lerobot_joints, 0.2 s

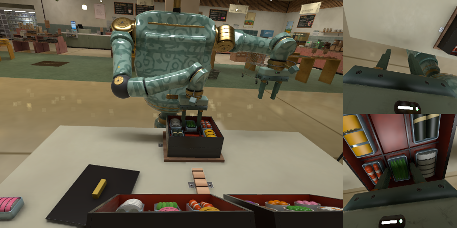R joints 57 0 -75 99 103 -136 -40, 334 70 87, 0 1 -100, 0 -100 -1, 52. L joints 134 99 -125 136 128 -118 79, 289 398 209, -1 0 -100, 0 -100 0, 48. Torso joints 358. Base. Camera 1019 -78 447, -90 8 -42, 6 100 7
{"right_j1.pos": 56.7, "right_j2.pos": -0.4, "right_j3.pos": -75.3, "right_j4.pos": 99.3, "right_j5.pos": 103.3, "right_j6.pos": -136.5, "right_j7.pos": -40.3, "right_grip.pos": 48, "left_j1.pos": 133.6, "left_j2.pos": 98.9, "left_j3.pos": -124.6, "left_j4.pos": 135.9, "left_j5.pos": 128.3, "left_j6.pos": -118.4, "left_j7.pos": 78.6, "left_grip.pos": 43, "t1.pos": 357.7, "forward.pos": 0.0, "left.pos": 0.0, "turn_left.pos": 0.0}

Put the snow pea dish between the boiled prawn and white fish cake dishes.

{"right_j1.pos": 57.2, "right_j2.pos": -0.5, "right_j3.pos": -75.3, "right_j4.pos": 99.4, "right_j5.pos": 103.9, "right_j6.pos": -136.6, "right_j7.pos": -39.9, "right_grip.pos": 54, "left_j1.pos": 133.6, "left_j2.pos": 98.9, "left_j3.pos": -124.6, "left_j4.pos": 135.9, "left_j5.pos": 128.3, "left_j6.pos": -118.4, "left_j7.pos": 78.6, "left_grip.pos": 43, "t1.pos": 357.7, "forward.pos": 0.0, "left.pos": 0.1, "turn_left.pos": 0.0}
